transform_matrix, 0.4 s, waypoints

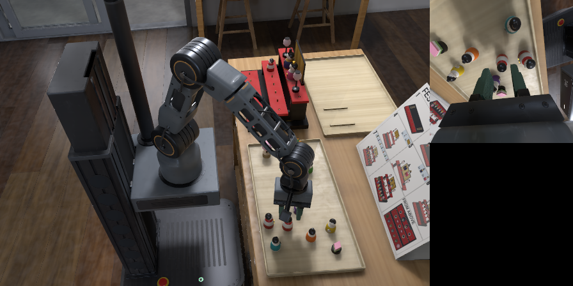R 368 -258 80, -3 -11 -99, -97 22 0, 35. Base. Camera 175 -831 962, 0 70 -72, 100 -6 -6
matrix: -0.222 -0.975 -0.031 0.368 -0.968 0.224 -0.115 -0.258 0.119 0.004 -0.993 0.080; gripper: 0.035
base: 0.000 0.000 0.000

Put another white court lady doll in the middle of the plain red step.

matrix: -0.211 -0.977 -0.029 0.367 -0.970 0.213 -0.115 -0.261 0.119 0.004 -0.993 0.051; gripper: 0.012
